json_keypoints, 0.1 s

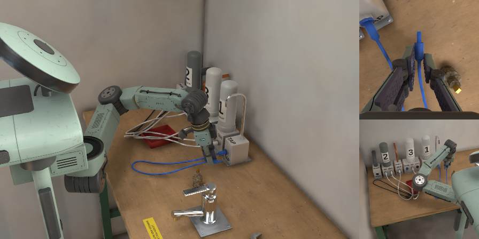R 669 14 76, 25 -6 -97, -44 -89 -6, 13. Base. Camera 114 -1052 949, 33 80 -51, 93 -38 1
{"arm": {"points": [639.3, 20.4, 191.8, 676.5, 28.5, 76.8, 661.9, -0.9, 74.7]}, "base": [0.0, 0.0, 0.000]}

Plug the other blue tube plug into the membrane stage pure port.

{"arm": {"points": [625.6, 55.4, 200.1, 676.1, 65.9, 91.4, 669.0, 47.5, 88.1]}, "base": [-0.1, 0.0, 0.000]}
